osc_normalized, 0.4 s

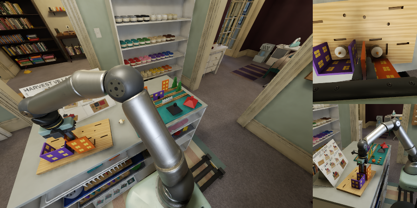R 442 354 113, 0 0 -100, -9 -100 0, 5. Base. Head -29 44. Camera 4 109 599, 63 -36 -69, -49 -87 0

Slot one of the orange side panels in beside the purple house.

[-0.032, -0.004, -0.042, 0.000, 0.000, 0.000, 1.00, 0.000, 0.000, 0.000, 0.000, 0.000]
